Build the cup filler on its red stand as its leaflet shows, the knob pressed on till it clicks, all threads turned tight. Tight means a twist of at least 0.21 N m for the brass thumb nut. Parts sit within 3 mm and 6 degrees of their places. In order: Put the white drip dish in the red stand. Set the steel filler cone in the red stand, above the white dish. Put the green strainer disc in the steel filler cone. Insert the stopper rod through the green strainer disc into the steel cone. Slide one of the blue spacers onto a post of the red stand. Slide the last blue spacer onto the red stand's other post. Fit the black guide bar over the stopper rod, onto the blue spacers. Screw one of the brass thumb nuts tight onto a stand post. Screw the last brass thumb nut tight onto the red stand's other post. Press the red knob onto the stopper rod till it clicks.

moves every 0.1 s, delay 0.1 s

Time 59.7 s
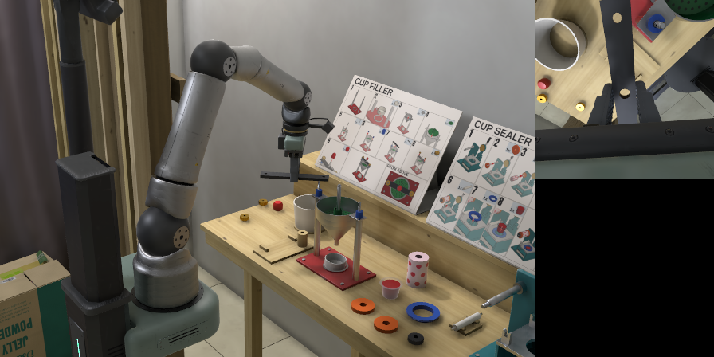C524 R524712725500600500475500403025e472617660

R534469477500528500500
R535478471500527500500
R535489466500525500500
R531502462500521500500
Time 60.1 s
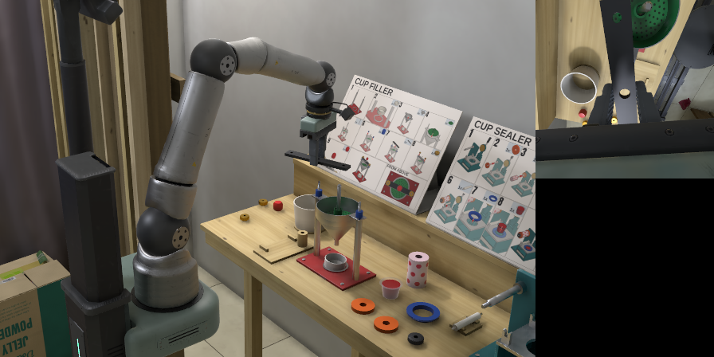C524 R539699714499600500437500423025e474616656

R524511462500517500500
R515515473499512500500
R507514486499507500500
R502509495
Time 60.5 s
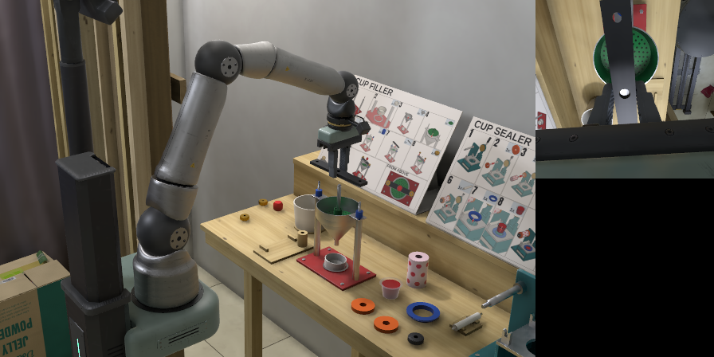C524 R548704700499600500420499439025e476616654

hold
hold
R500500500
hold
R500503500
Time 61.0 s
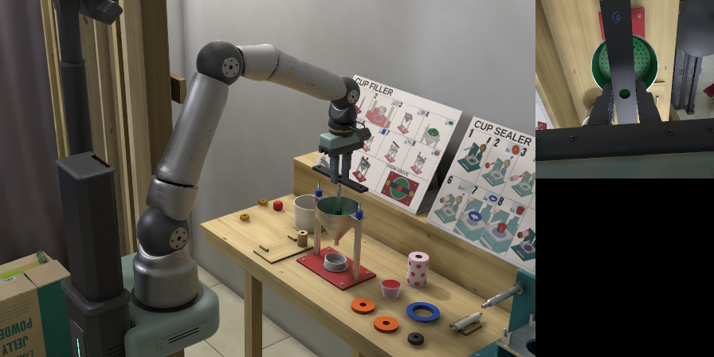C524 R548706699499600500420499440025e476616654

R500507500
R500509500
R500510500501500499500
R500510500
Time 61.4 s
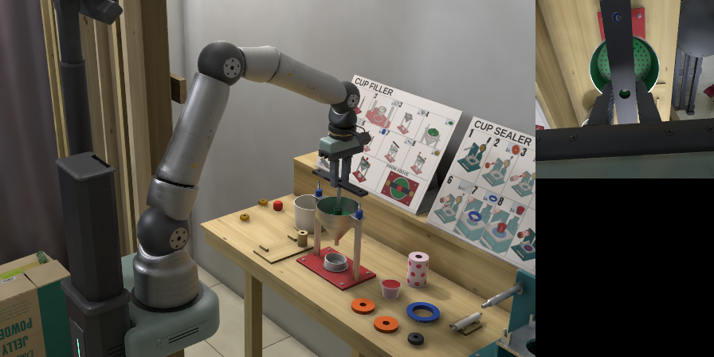C524 R548709699500600500420500440025e477617655

R500510500
R500510500
R500509500
R500512500
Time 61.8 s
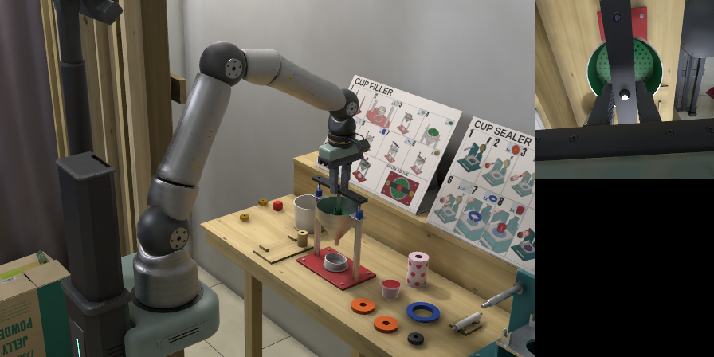C524 R548714699500600501420500440025e478617656

R500516500
R500514500
R500509500
R500504500
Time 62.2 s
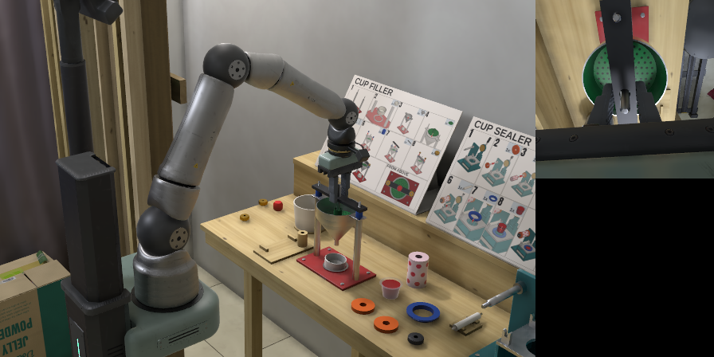C524 R548720699500600501420500440025e480619657

hold
hold
R500501500500500500516
hold
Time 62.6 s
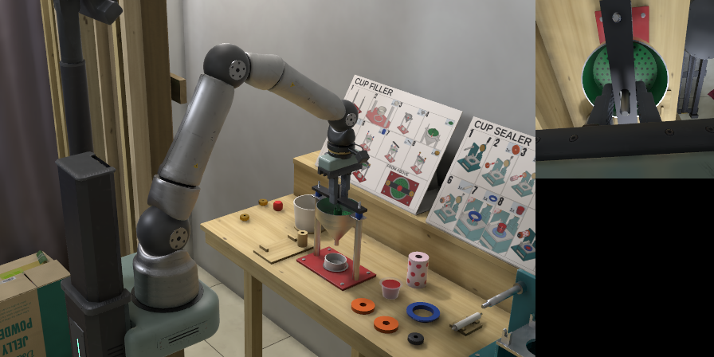C524 R548720699500600501420500440041e480619658

hold
hold
R500492500
R500482500
R500469500
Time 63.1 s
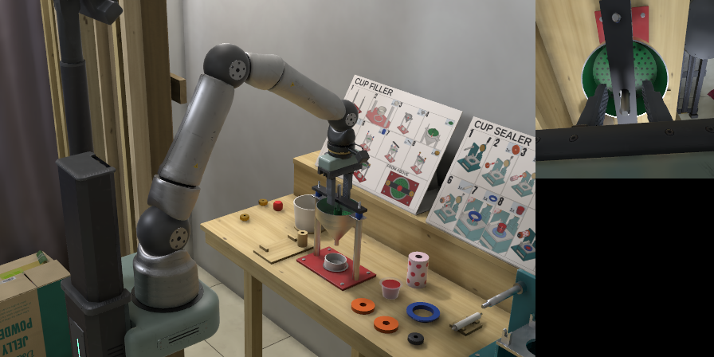C524 R548718699500600501420500440041e478618657

R499460500
R496464504500498500500
R492475509500496500506
R485490518499493501500
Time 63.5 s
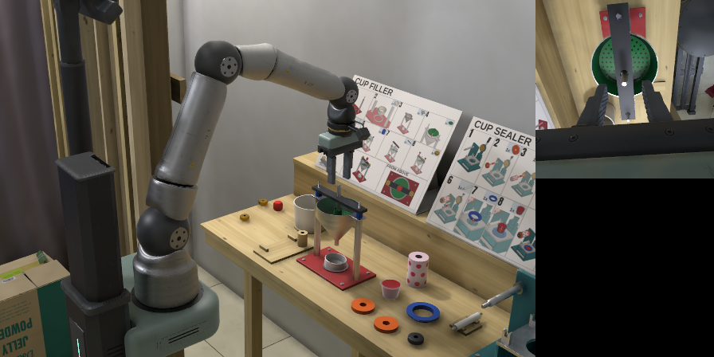C524 R547702700500600501421501439041e474615653

R477503526499491500500
R472515532500488500500
R470521534500485500500
R471524533500484500500
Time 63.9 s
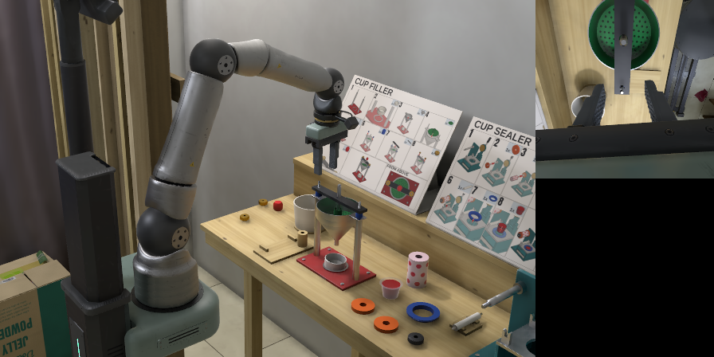C524 R536705712500600500432500427047e472616658

R471524533500483500500
R472524531500483500500
R473524530501483500500
R474524529501483500500
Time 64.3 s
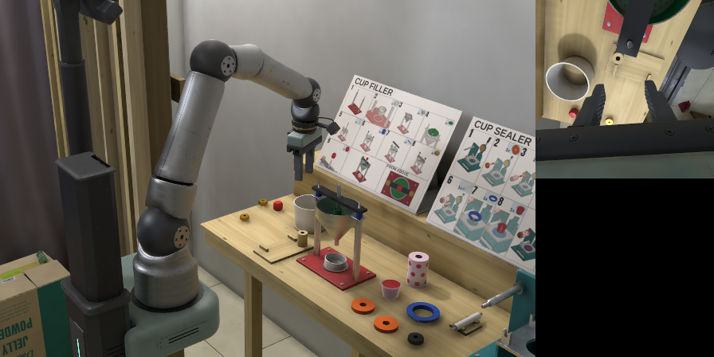C524 R524716727500600500453500411047e472619665

R475523528500483500500
R475523528500483500500
R475523528500482500500e505512518
R474523529500482500500
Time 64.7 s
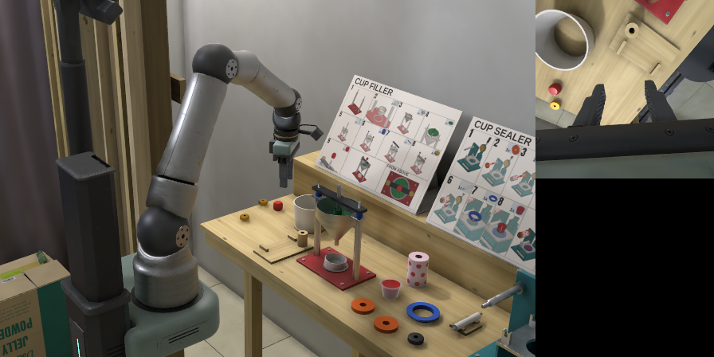C524 R512727740500600500479500402047e473624673

R474524530501483500500
R473525531501483500500
R473526531500483500500
R472527532500484500500
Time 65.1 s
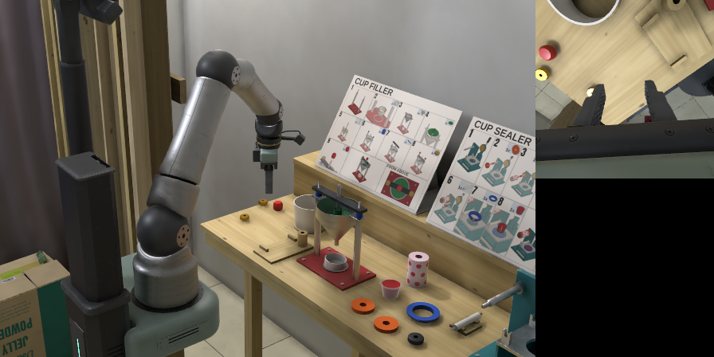C524 R501738754500600500506500400047e474631684

R471528532500485500500
R473529530500487500500
R477529526501489500500
R485524517501493500500
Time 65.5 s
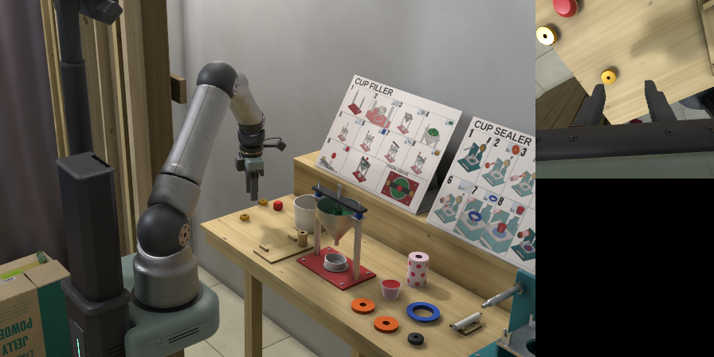C524 R489750768500600500528500404047e472642696

R493518508500496500500
R498509502
hold
R500499500501500500500
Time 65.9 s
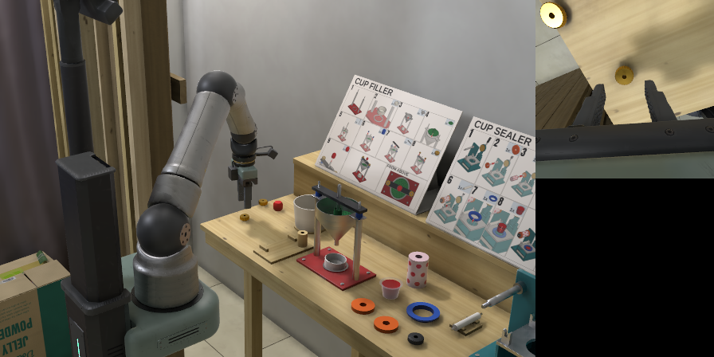C524 R486757771500600500533500406047e472646699

hold
R500500500
R500502500
R500510500
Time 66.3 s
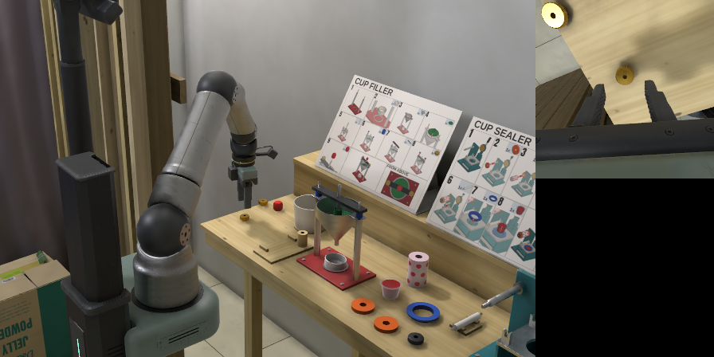C524 R486757771500600500533500406047e472646699

R500519500
R500523500
R500522500
R500517500
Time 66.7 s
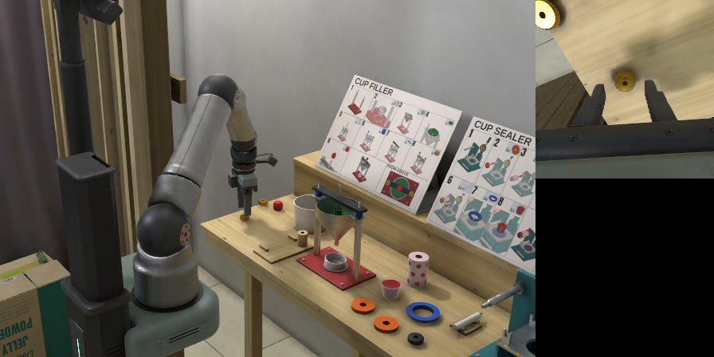C524 R486765771500600500533500406047e473650702

R500512500
R500505500
hold
R500500500
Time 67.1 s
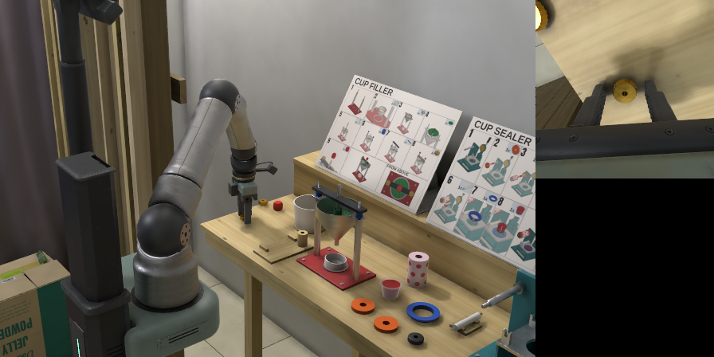C524 R486769771500600500533500406047e473652703

hold
R500500500500500500460
R500500500500500500460
R500500500500500500460
R500500500500500500490
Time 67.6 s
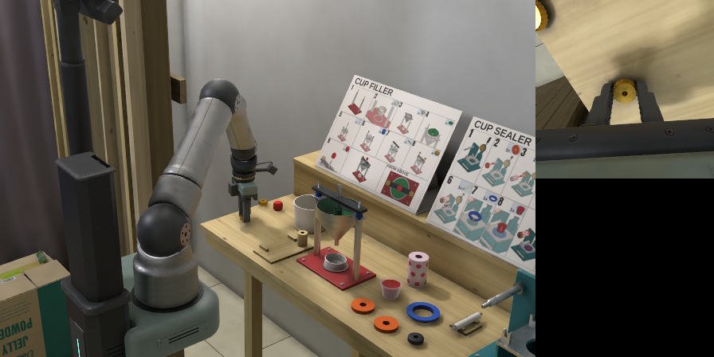C524 R486769771500600500533500406027e473652703

R500500500500500500490
R500500500500500500490
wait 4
R500493500
R501484499
R506473494500497500500
R512465487499493500500
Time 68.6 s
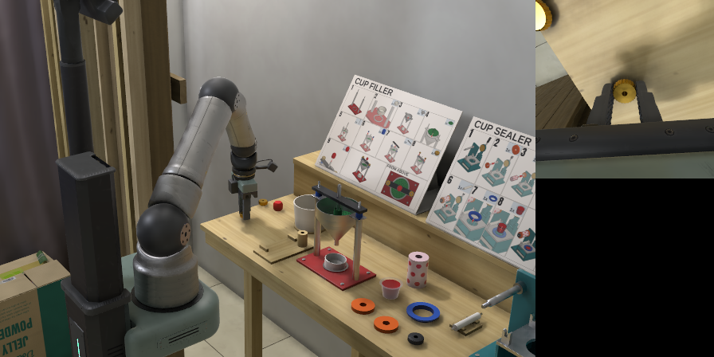C524 R486765771500600501534500406027e473648700

R517461481499491500500
R521462477500489500500
R524464474500488500500
R525466473499487500500
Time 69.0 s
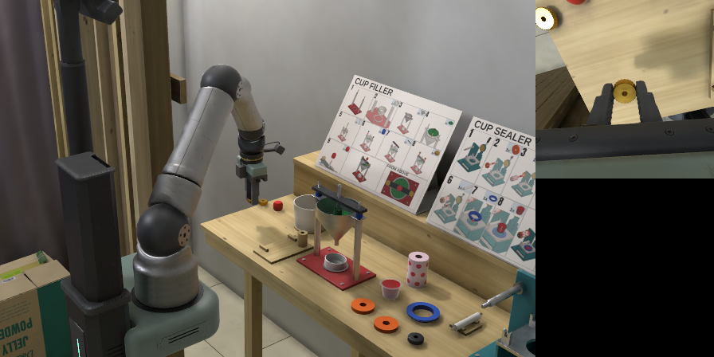C524 R494748761500600501548500412027e476636687

R525467473499485500500
R526468472500485500500
R526468472500485501500
R526469471499484501500
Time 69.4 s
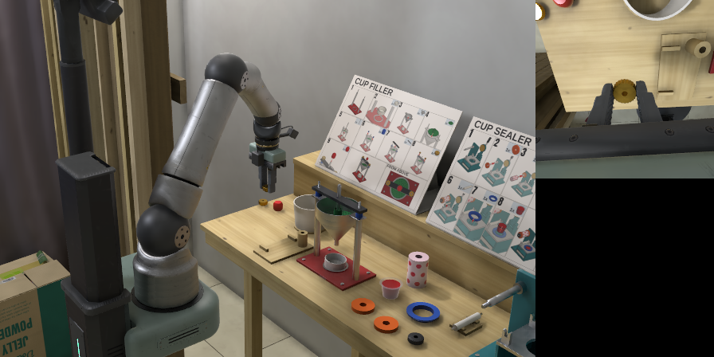C524 R506733749500600500566500425027e480627674

R527469471500484500500
R527470471500485500500
R527471470499485500500
R528471471500485500500
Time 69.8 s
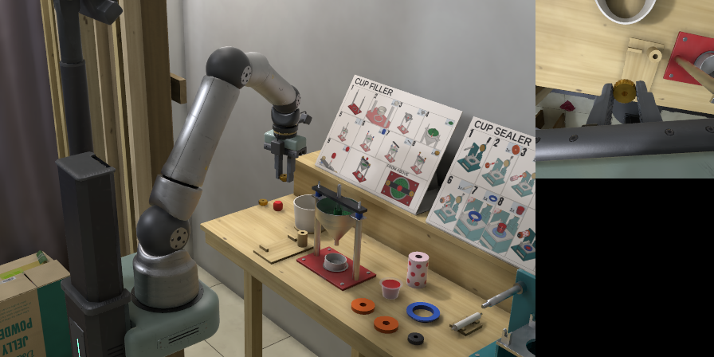C524 R517719735500600500582500443027e480621661

R528471470500487500500
R528473470500488500500e502493477
R527477471500490500500
R525481473500492500500
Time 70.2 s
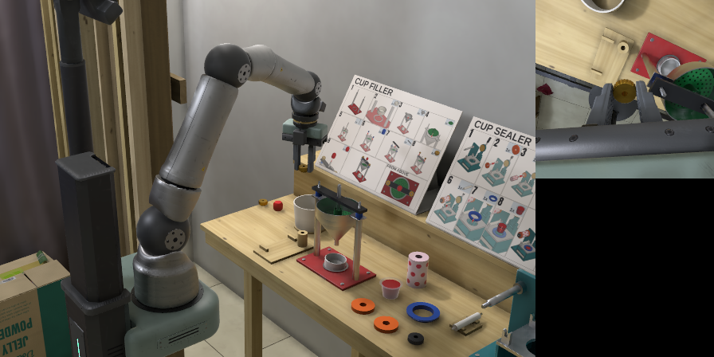C524 R530707722500600501592501461027e481617651

R517490482499495500500
R509498490499498499500
R504502496
hold
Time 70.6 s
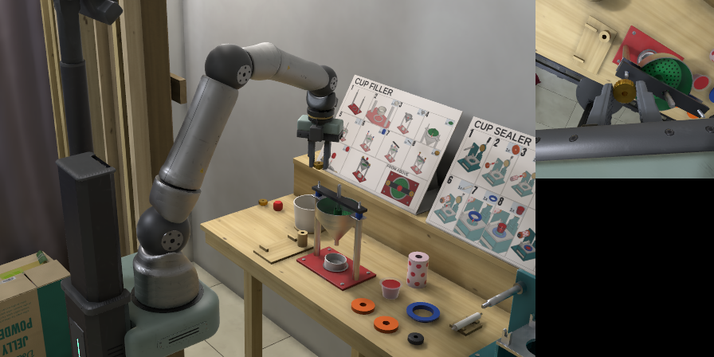C524 R536703715500600500594500467027e481617649

hold
hold
R499508501
R499515501501499501500
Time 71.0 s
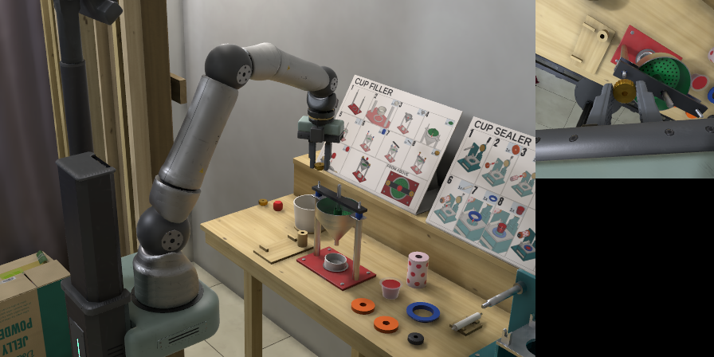C524 R536704715500600500594500467027e481617649

R500516501
R500514499500500500500
R500512500
R500510500
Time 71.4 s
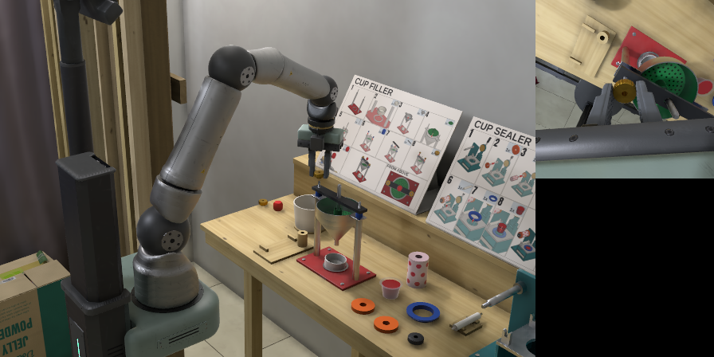C524 R536711715500600500595501468027e483618650

R500509500
R500508500
R500506500
R500505500
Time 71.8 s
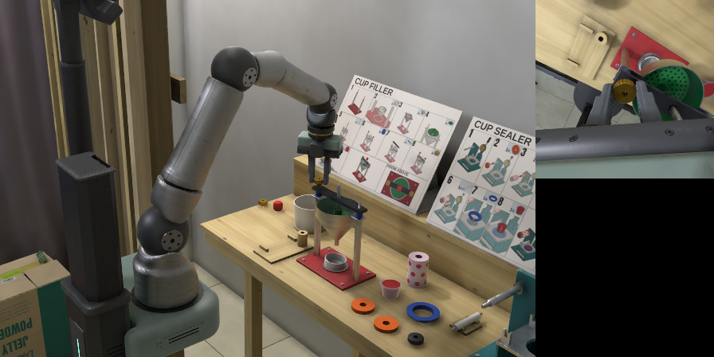C524 R536715715499600500595501468027e484619651

hold
hold
R500501500500523500500
R500501500500547500500
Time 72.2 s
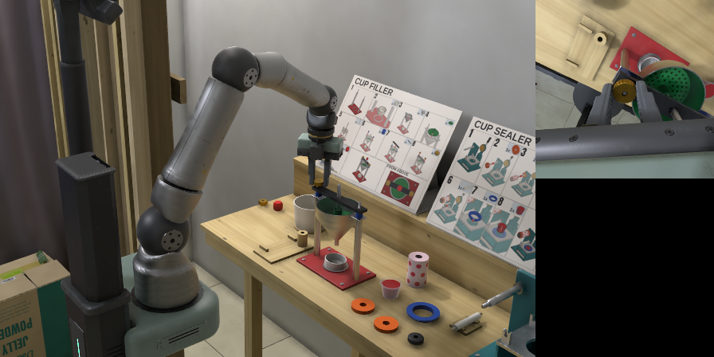C524 R536715715500600500593500463027e484619651

R500501500500554501500
R500501500500554501500
R500501500499555500500
R500501500500555500500
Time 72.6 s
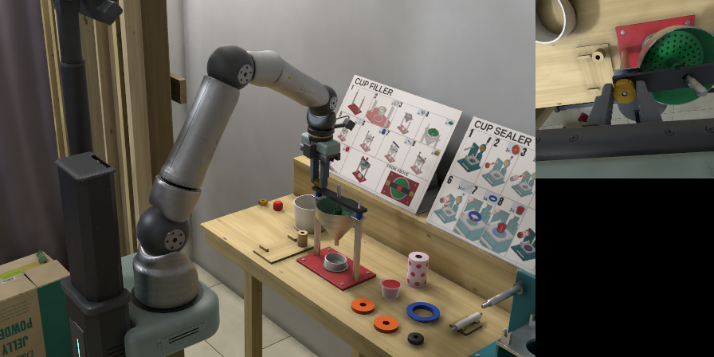C524 R536715715500600500537501407027e481618655

R500501500500555500500
R500501500500555501500
R500501500500554501500
R500501500499554500500
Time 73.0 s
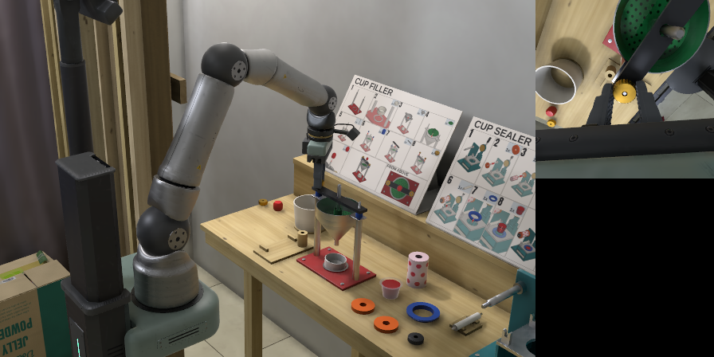C524 R536715715499600501455500411027e477618658

R500501500499554500500
R500501500500554501500
R500501500500554501500
R500501500499554500500
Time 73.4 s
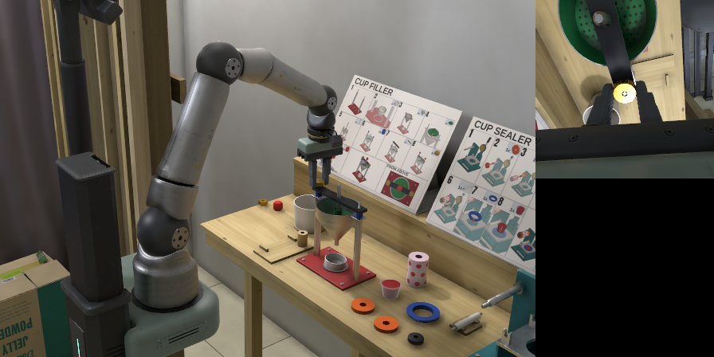C524 R536715715500600501404500474027e475618661

R500501500499554500500
R500501500500550501500e497500504
R499501500500531500500
hold
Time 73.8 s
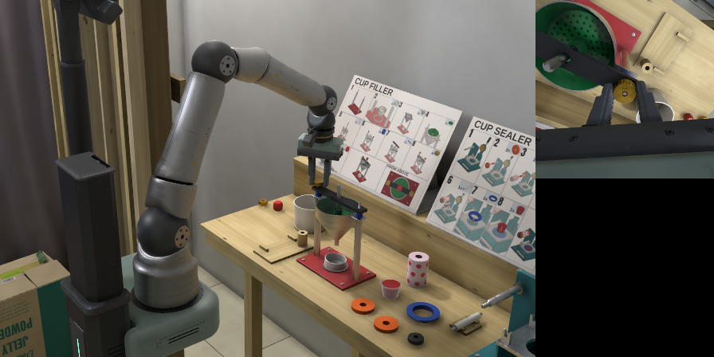C524 R536715715500600501412499547027e473618663

hold
R499501500500500501500
hold
hold
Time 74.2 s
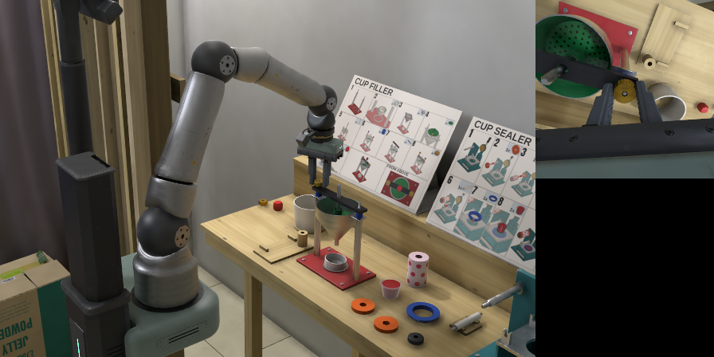C524 R536715715500600500414499551027e473618663

R499501500500499500512
hold
hold
hold
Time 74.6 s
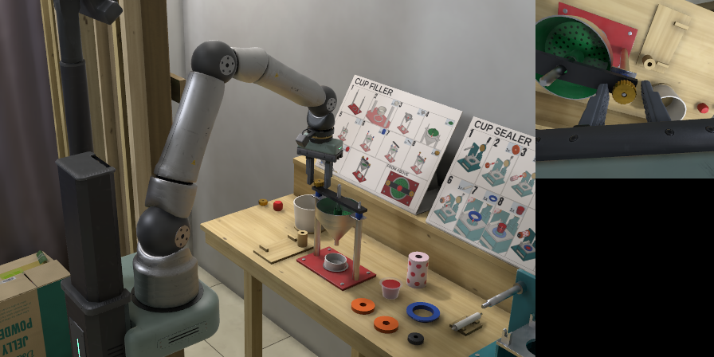C524 R536716715500600500414500551039e473618663

R500500500500496500500
R500500500500477500500
R500500500500456500500
R501500500500448500500
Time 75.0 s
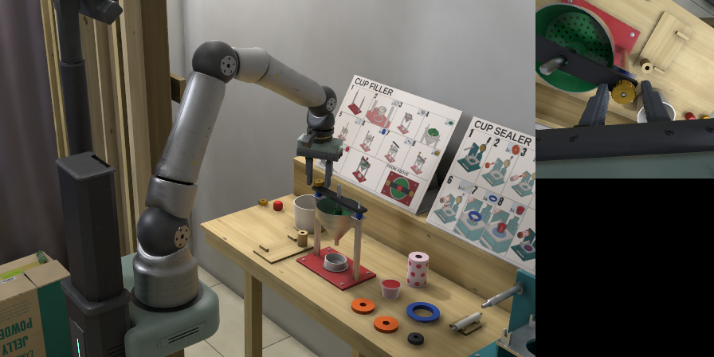C524 R536716715500600500402500518039e474618662

R501500500500446500500
R500500500500446500500
R500499500501446500500
R500500500501446500500
